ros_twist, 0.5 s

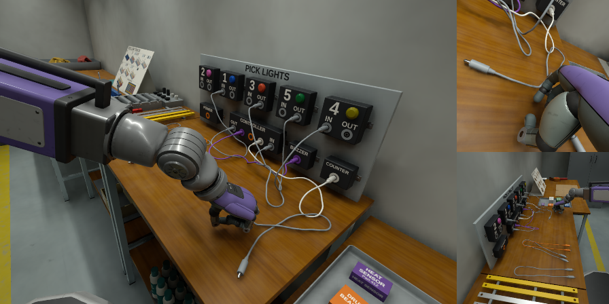R 509 -369 12, 2 10 -99, 87 -49 -4, 7, tips 17 29 104, 18 67 106, 6 35 85, -9 31 77, -17 31 66. Base. Camera 232 -633 390, 61 65 -46, 75 -66 6

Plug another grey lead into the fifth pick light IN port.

twist: {linear: {x: 0.022, y: -0.026, z: 0.040}, angular: {x: 0.13, y: -0.06, z: -0.89}}
gripper: {position: 0.006}
thumb: {thumb_x: 0.002, thumb_y: 0.002, thumb_z: -0.001}
index: {index_x: 0.000, index_y: -0.004, index_z: -0.002}
middle: {middle_x: 0.001, middle_y: 0.001, middle_z: 0.002}
ring: {ring_x: 0.000, ring_y: 0.000, ring_z: 0.000}
little: {little_x: 0.001, little_y: 0.000, little_z: 0.006}
cmd_vel: {linear: {x: 0.000, y: 0.000}, angular: {z: 0.000}}
